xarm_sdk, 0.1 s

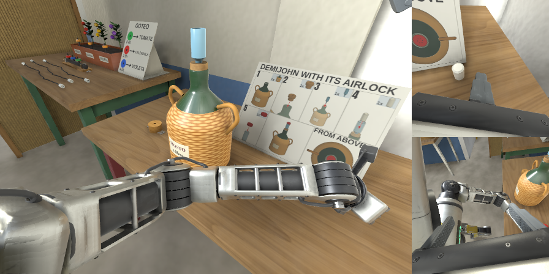R 219 8 443, -7 79 -61, 100 9 0, 110. L 548 -130 53, 61 -48 -63, -62 -79 0, 0. Base. Camera 116 44 431, 71 41 -56, 50 -87 0
right.set_servo_cartesian([218.9, 7.8, 442.9, 180.0, -52.2, 95.1])
right.set_gripper_position(850)
left.set_servo_cartesian([548.0, -130.2, 52.9, -179.7, -51.3, -38.4])
left.set_gripper_position(0)
base.move(0.0, 0.0, 0.0)

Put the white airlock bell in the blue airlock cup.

right.set_servo_cartesian([218.8, 7.7, 442.7, 180.0, -52.2, 95.1])
left.set_servo_cartesian([547.9, -125.0, 68.9, -179.9, -51.5, -38.3])
left.set_gripper_position(7)
base.move(-0.2, 0.0, 0.0)
